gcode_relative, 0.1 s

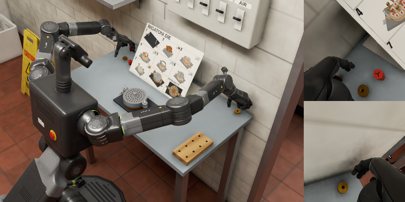R 752 -412 64, 14 14 -98, 69 -72 -1, 65, tips 15 7 125, 24 87 125, 6 87 125, -10 40 66, -21 39 59. L 646 345 56, 0 0 -100, -96 27 0, 96, tips 15 12 123, 24 -106 124, 7 -107 125, -10 -40 66, -21 -39 60. Base. Camera -430 -1054 1245, 51 54 -67, 73 -68 0

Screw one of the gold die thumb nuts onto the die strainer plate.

T1 G91 G1 X1.7 Y-1.0 Z-2.7 A0.0 B0.0 C0.0 S65.3
